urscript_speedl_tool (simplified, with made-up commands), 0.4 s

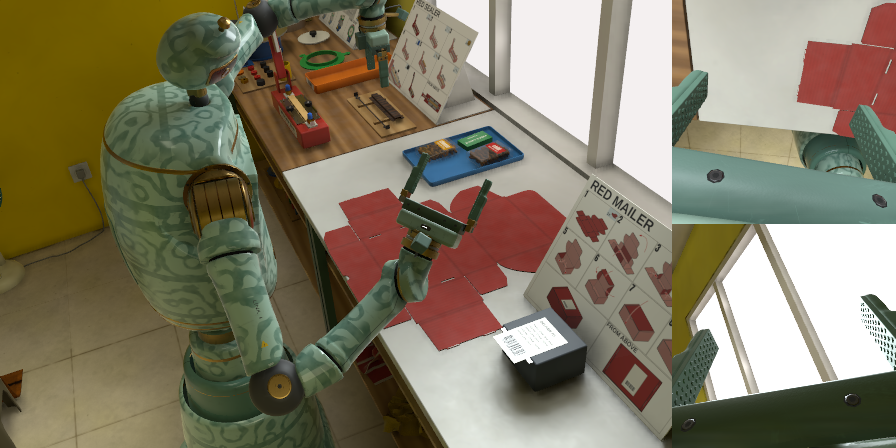R 124 666 1047, 50 -73 47, 82 22 -53, 110. L 13 748 1688, 0 100 0, 24 0 -97, 110. Base. Camera 1845, -7 58 81, 99 13 0

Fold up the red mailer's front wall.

right: speedl(in_tool([-0.293, -0.093, 0.114, 0.06, -1.10, 0.32]), a=5)
right: rq_move(0)
left: speedl(in_tool([0.000, 0.000, 0.000, 0.00, 0.00, 0.00]), a=5)
left: rq_move(0)
set_base([0.000, 0.000, 0.000])
